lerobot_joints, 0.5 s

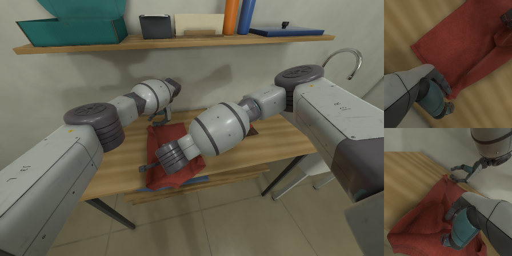R joints 116 33 -114 130 -144 83 -68, 571 -12 38, 0 1 -100, 100 -6 0, 42, tips 21 27 153, 30 89 155, 6 90 154. L joints 108 -2 -94 38 66 -95 -53, 887 47 69, 7 89 -46, 3 46 89, 24, tips 21 -36 153, 30 -80 154, 6 -81 154. Torso joints 433. Base. Camera 217 -22 593, 71 -20 -68, -27 -96 0
{"right_j1.pos": 116.2, "right_j2.pos": 32.8, "right_j3.pos": -114.4, "right_j4.pos": 129.6, "right_j5.pos": -143.8, "right_j6.pos": 83.0, "right_j7.pos": -68.1, "right_grip.pos": 36, "right_thumb_x.pos": 21.4, "right_thumb_y.pos": 26.5, "right_thumb_z.pos": 153.2, "right_index_x.pos": 29.9, "right_index_y.pos": 89.0, "right_index_z.pos": 154.7, "right_middle_x.pos": 5.7, "right_middle_y.pos": 89.5, "right_middle_z.pos": 154.2, "left_j1.pos": 107.8, "left_j2.pos": -2.2, "left_j3.pos": -93.8, "left_j4.pos": 37.7, "left_j5.pos": 65.7, "left_j6.pos": -95.4, "left_j7.pos": -52.8, "left_grip.pos": 20, "left_thumb_x.pos": 21.1, "left_thumb_y.pos": -35.8, "left_thumb_z.pos": 152.9, "left_index_x.pos": 29.9, "left_index_y.pos": -80.4, "left_index_z.pos": 154.5, "left_middle_x.pos": 6.1, "left_middle_y.pos": -80.5, "left_middle_z.pos": 154.1, "t1.pos": 433.2, "forward.pos": 0.0, "left.pos": 0.0, "turn_left.pos": 0.0}

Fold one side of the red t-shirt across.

{"right_j1.pos": 117.9, "right_j2.pos": 33.8, "right_j3.pos": -113.2, "right_j4.pos": 130.9, "right_j5.pos": -141.6, "right_j6.pos": 83.5, "right_j7.pos": -69.1, "right_grip.pos": 35, "right_thumb_x.pos": 21.2, "right_thumb_y.pos": 26.1, "right_thumb_z.pos": 153.0, "right_index_x.pos": 29.8, "right_index_y.pos": 88.9, "right_index_z.pos": 154.7, "right_middle_x.pos": 5.7, "right_middle_y.pos": 89.8, "right_middle_z.pos": 154.3, "left_j1.pos": 107.9, "left_j2.pos": 2.8, "left_j3.pos": -86.7, "left_j4.pos": 44.6, "left_j5.pos": 70.4, "left_j6.pos": -92.4, "left_j7.pos": -52.1, "left_grip.pos": 20, "left_thumb_x.pos": 21.3, "left_thumb_y.pos": -35.4, "left_thumb_z.pos": 152.7, "left_index_x.pos": 30.4, "left_index_y.pos": -80.9, "left_index_z.pos": 154.1, "left_middle_x.pos": 6.1, "left_middle_y.pos": -80.2, "left_middle_z.pos": 154.1, "t1.pos": 433.1, "forward.pos": -0.1, "left.pos": 0.0, "turn_left.pos": 0.0}
